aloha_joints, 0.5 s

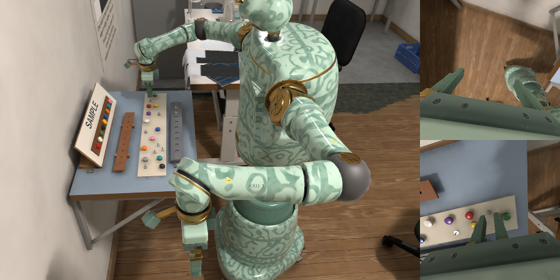R joints 74 60 -74 98 111 -106 72, 484 -349 898, -1 0 -100, -3 -100 0, 18. L joints 31 101 -20 100 137 -111 43, 365 546 1056, 0 0 -100, 0 -100 0, 110. Torso joints 315. Base. Camera 400 966 1712, -11 -76 -64, -99 12 3
[0.535, 1.769, -0.345, 1.752, 2.394, -1.944, 0.745, 1.00, 1.294, 1.046, -1.292, 1.707, 1.945, -1.843, 1.252, 0.16, 0.315, 0.000, 0.000, 0.000]

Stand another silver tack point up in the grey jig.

[0.535, 1.769, -0.346, 1.752, 2.394, -1.944, 0.745, 1.00, 1.244, 1.028, -1.295, 1.683, 1.883, -1.784, 1.221, 0.16, 0.315, 0.000, 0.000, 0.000]
